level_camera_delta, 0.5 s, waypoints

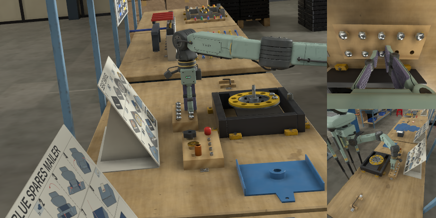R 50 558 1821, 0 100 0, 1 0 100, 18. Base. Camera 614, -3 29 96, 100 9 0

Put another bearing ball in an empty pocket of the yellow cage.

R512476501500500500482 B500500500
